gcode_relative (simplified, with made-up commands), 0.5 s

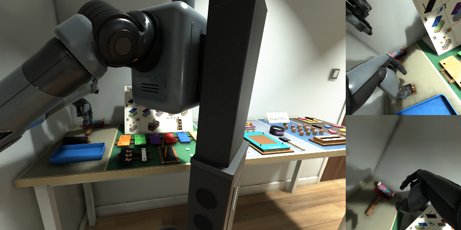R 626 -15 260, 2 -4 -100, 74 -67 5, 22, tips 17 19 123, 26 73 125, 6 44 75, -13 41 67. L 514 70 124, -8 -2 -100, -81 59 5, 22, tips 17 -19 123, 26 -73 125, 6 -44 75, -13 -40 67. Base. Camera -216 435 389, 53 -80 -29, -83 -56 4

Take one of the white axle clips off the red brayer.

T1 G91 G1 X0.0 Y0.6 Z-0.2
T2 G91 G1 X-0.3 Y0.8 Z0.6
M100 (base) 12.3 -0.1 -0.7
